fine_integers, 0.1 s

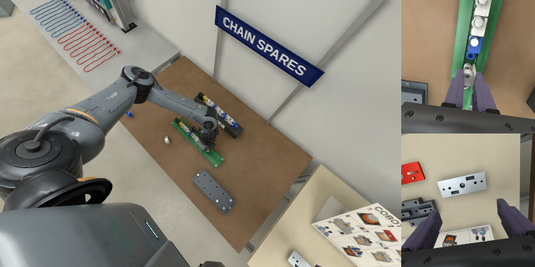R 340 -486 187, 0 0 -100, 0 100 0, 94. L 395 207 66, 0 0 -100, 100 2 0, 18. Base. Head 47 69. Camera 198 41 921, 25 27 -93, 73 -68 0
34002,-48603,18656,7,31411,1,9400,39486,20666,6586,21996,22406,-42,1844,0,0,0,8179,11991

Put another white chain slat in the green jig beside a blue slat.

33986,-48597,18635,7,31413,0,9400,39550,20880,5386,21891,22503,-42,0,4,-6,-3,8176,11991
